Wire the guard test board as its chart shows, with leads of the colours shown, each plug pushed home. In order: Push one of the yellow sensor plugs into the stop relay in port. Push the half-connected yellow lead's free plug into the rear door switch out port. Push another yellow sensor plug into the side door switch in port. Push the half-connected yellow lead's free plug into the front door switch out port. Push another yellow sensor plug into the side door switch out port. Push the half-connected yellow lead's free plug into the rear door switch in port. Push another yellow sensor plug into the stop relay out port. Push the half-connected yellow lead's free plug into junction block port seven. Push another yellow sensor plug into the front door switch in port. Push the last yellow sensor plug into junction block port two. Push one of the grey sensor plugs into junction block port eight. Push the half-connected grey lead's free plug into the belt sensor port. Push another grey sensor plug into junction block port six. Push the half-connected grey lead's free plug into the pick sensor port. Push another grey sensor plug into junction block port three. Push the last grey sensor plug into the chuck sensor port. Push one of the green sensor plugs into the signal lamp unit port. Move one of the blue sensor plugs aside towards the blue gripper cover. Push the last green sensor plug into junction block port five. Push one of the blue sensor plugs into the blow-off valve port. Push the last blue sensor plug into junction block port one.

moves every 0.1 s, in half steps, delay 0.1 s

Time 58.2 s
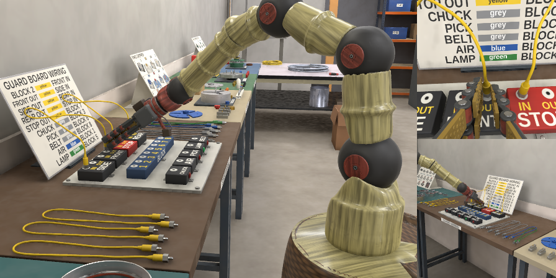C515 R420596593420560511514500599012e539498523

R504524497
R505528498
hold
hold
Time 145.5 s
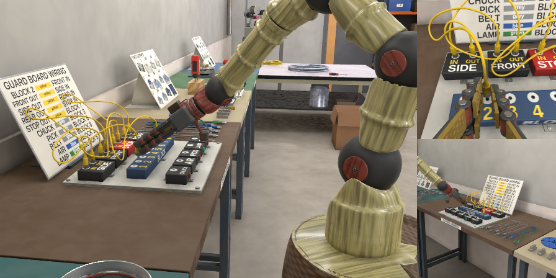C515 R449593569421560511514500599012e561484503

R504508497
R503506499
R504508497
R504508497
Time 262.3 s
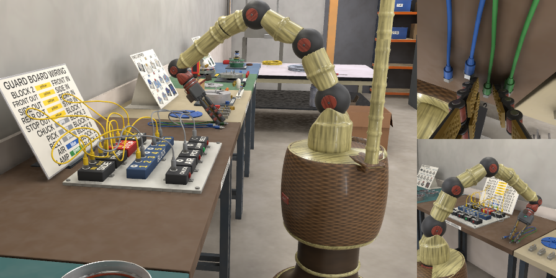C515 R506608725563576485490528596024e542498697

R507496499
R510496499
R510498499
R505502498
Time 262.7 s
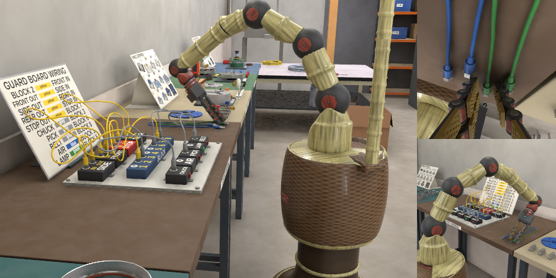C515 R507608725563576485490528596024e543498696

hold
R503502499500500500476
hold
hold
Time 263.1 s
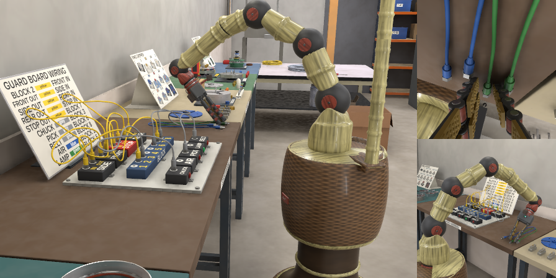C515 R507608725563576485490527596024e543498696

hold
hold
hold
hold
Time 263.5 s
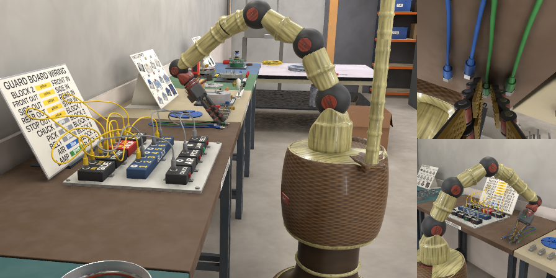C515 R507608725563576485490528596013e543498696

hold
hold
hold
hold
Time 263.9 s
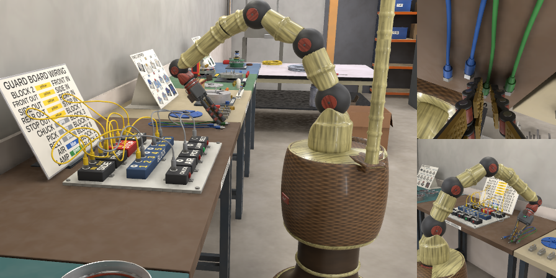C515 R507608725563576485490528595009e543498697

hold
hold
R506498497500500500518
R506494497
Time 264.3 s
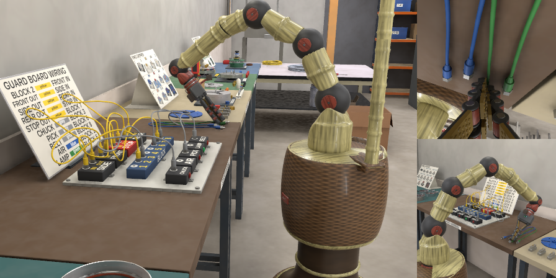C515 R507608725563576485490528596000e543498697

R506494497
R505490498
R507484499
R509478500
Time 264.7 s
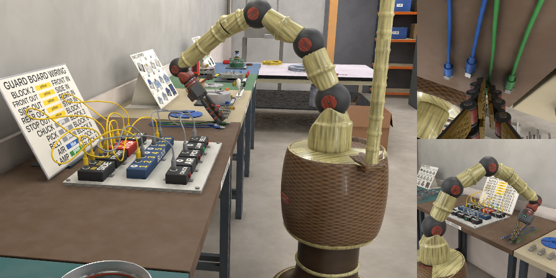C515 R508607725563576485490528596007e543497696

R507482499
hold
hold
hold
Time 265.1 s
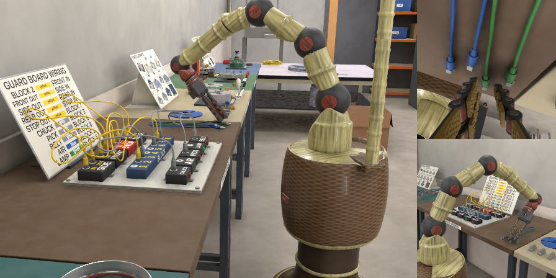C515 R509605725563576485490528596024e545496696

hold
R503496499
hold
hold
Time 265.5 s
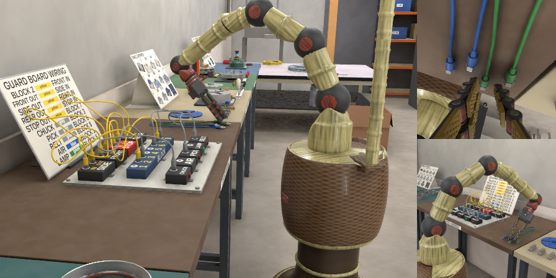C515 R508605725563576485490528596024e545496696

hold
hold
hold
hold
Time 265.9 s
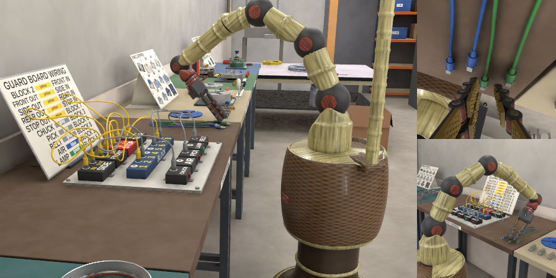C515 R508605725563576485490528596024e545496696

hold
hold
hold
hold
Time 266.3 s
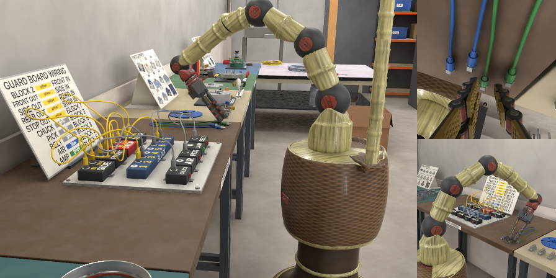C515 R508605725563576485490528596024e545496696

R505498498500510500500
R511500497501518498500
R513502498501524498500
R511504497500522500500
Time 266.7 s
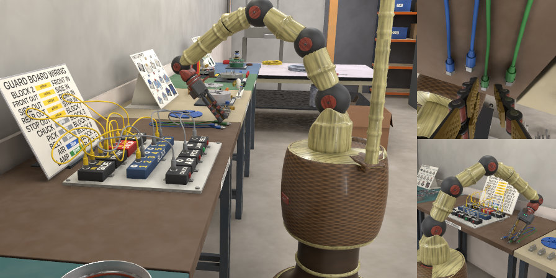C515 R509605725562575480498527596024e545496697

R509506496500514500500
R506510494
R503512495
R502510496
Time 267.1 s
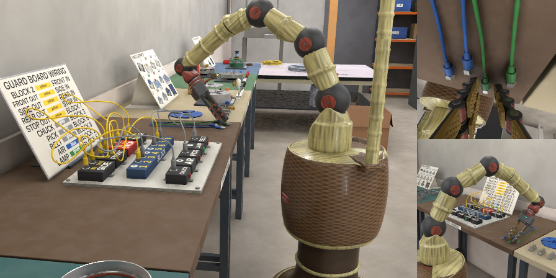C515 R511607725561575475506527596024e546497699

hold
hold
R502500496499500502476
hold
hold
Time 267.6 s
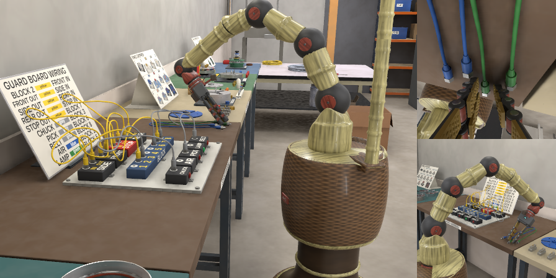C515 R510608724561575475506527596024e545497699

hold
hold
hold
hold
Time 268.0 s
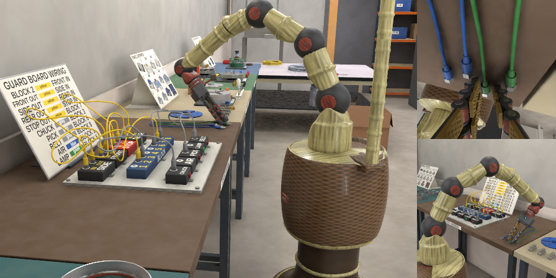C515 R510608724560575475506528596016e545497699

R504500502
hold
hold
hold
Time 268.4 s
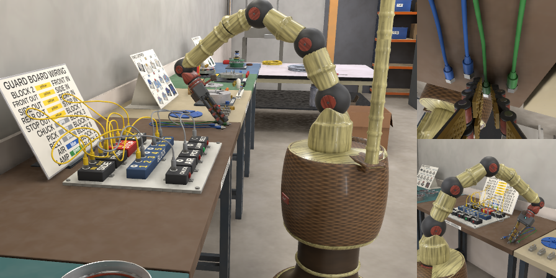C515 R510608724560575474506528596012e545498700

hold
hold
hold
hold
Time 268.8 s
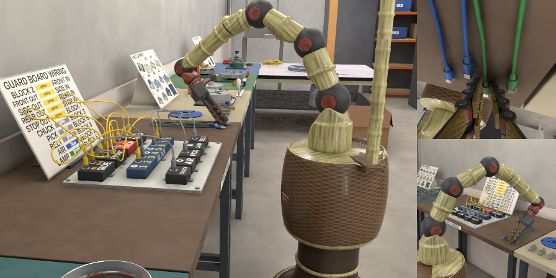C515 R510608724560575474506528596012e545498700

R489482494504502502500
R475460487503504506500
R460434473506510517500
R454418463508516527500
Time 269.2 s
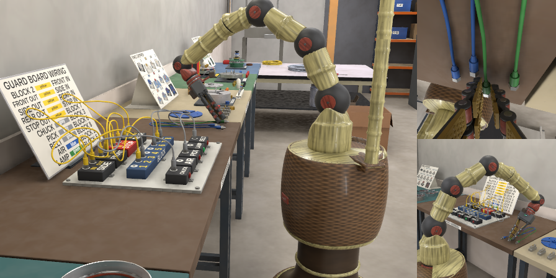C515 R507604723558577474507527596012e546496698

R452410451509518533500
R455414445511518534500
R457420437511518534500
R458424431511518534500
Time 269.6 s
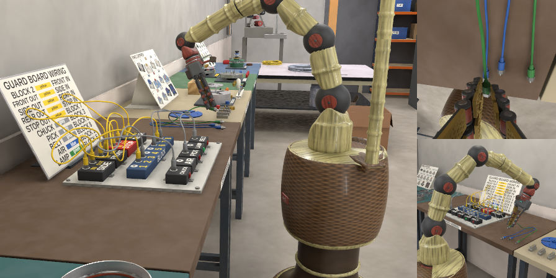C515 R497587713536590475514521597012e557484689

R463426422513518535500
R467430415513516535500
R474438406513514535500
R481448401515512535500
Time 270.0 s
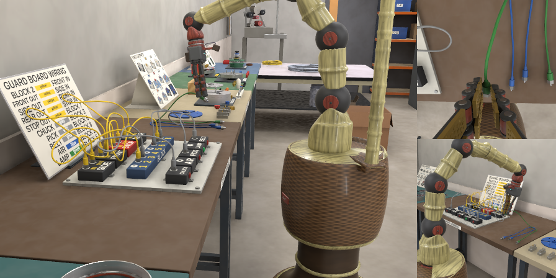C515 R489573697511598482521516597012e573474677

R490458394515510535500
R499466390513508535500
R505476387513506535500
R510482387514504533500
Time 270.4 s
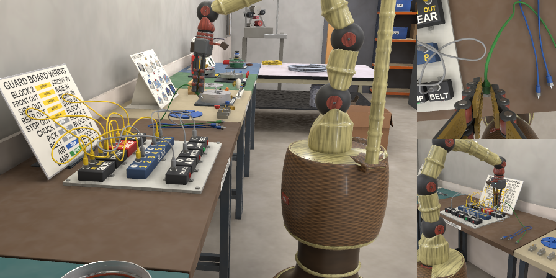C515 R486566675486599493524510596012e594468666

R514488391512502532500
R516494397510500531500
R515498406510500528500
R515500415509498525500
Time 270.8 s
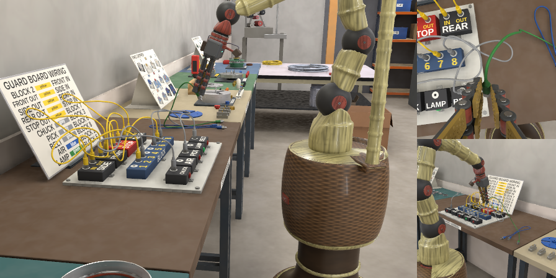C515 R489564653464593503524506597012e612467663

R515504424508496523500
R513504430508496523500
R512506433507496520500
R511508435506496519500
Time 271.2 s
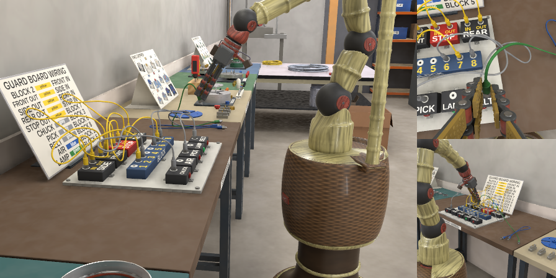C515 R491565637448585509522503597012e618469665

R509512439506496519500
R505516441505494521500
R501520444505494521500
R499528447506494519500
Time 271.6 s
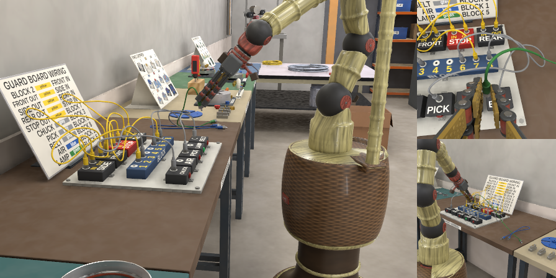C515 R492568624437577511519501598012e618471667

R494536453505494521500
R490546460505494521500
R483556472505494521500
R477564483504494518500
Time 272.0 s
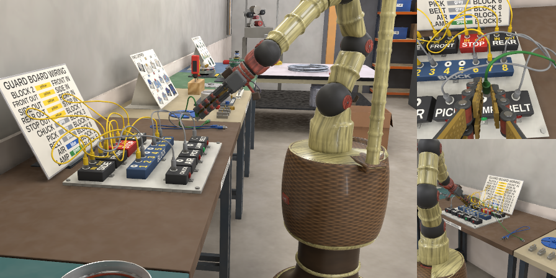C515 R491577614426567512515499599012e612476663

R475562495502496513500
R477552504501498507500
R487530507
hold
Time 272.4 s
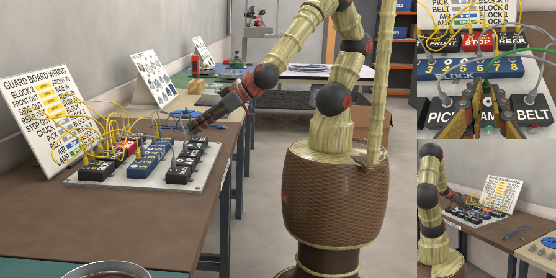C515 R485589612421561512514498599012e605483658

hold
hold
hold
hold
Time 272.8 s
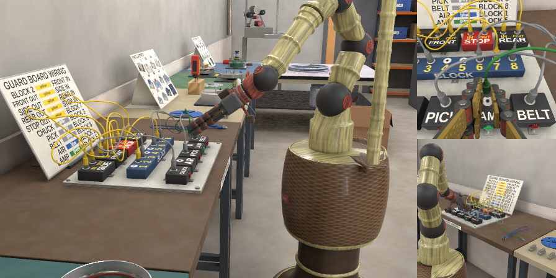C515 R485590613421561511513499599012e605484657

R500496504
R499496506
hold
hold
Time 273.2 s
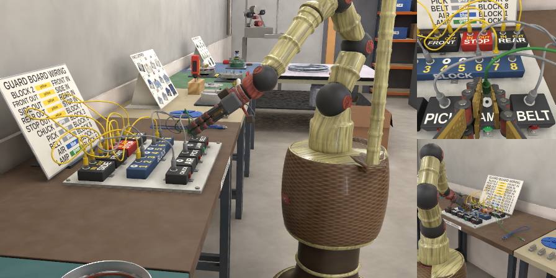C515 R485590613421561511513499599012e604484657

hold
hold
hold
hold
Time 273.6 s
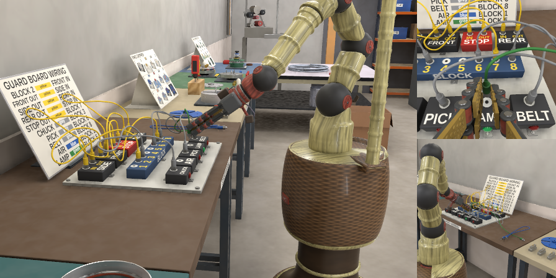C515 R485590613421561511513499599012e604484657

hold
R504508502
R506518501499498502500e492506493
R506520501
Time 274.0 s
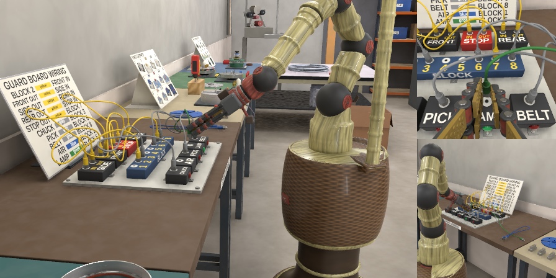C515 R485591613421561511513499599012e604484657

R504514502
R501510503
R501508503
R504508502
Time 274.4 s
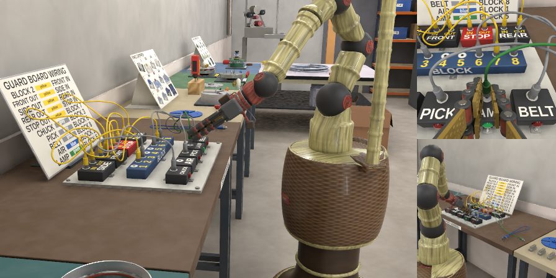C515 R486595613421560511513499599012e603485656

R504508502
hold
hold
hold
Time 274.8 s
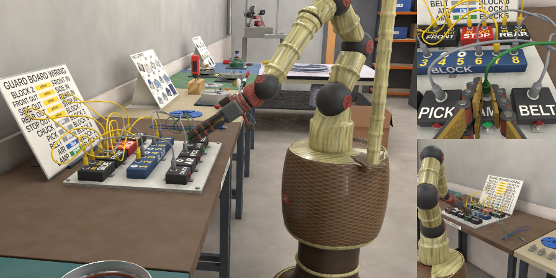C515 R486596613420559511513499599012e603486656

hold
R504510502
R504518502
R504524502
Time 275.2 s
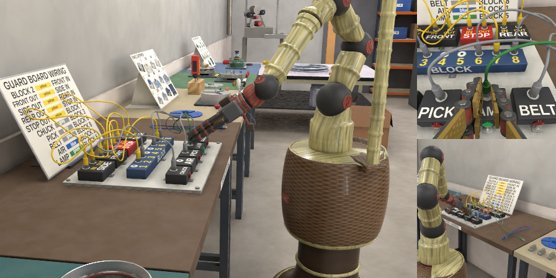C515 R486596613420559511513499599012e603486656

R504526502
R504522502
R504516502
R504510502
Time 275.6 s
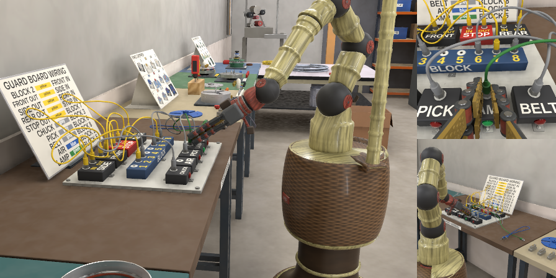C515 R486597613419558511513499599012e602488655

R503502504
R501498503
R501494503
hold
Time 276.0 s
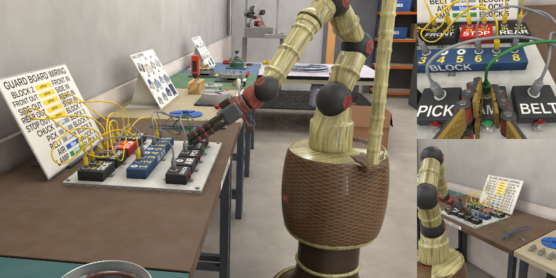C515 R486597613421560511513499599012e602487655

hold
hold
hold
hold
